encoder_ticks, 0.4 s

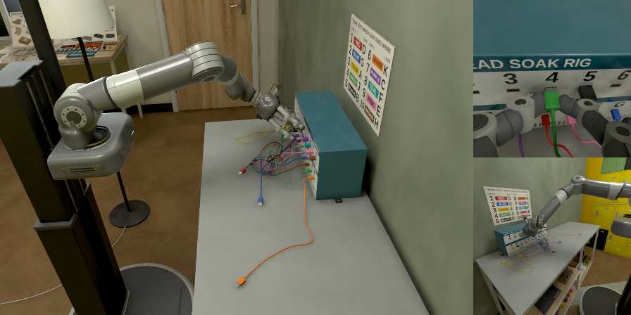R joints -2 72 53 91 75 -86 52, 759 314 159, 83 -17 -54, -16 -99 7, 10, tips 0 -19 175, 30 95 176, 0 15 177, -30 95 176. Torso joints 891. Base. Camera 509 -1015 893, 0 83 -55, 100 -4 -5
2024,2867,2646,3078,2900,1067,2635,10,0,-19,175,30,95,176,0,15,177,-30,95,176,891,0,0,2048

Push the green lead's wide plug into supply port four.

2027,2869,2645,3067,2893,1079,2621,0,0,5,165,30,95,176,0,-20,159,-30,95,176,891,0,0,2048
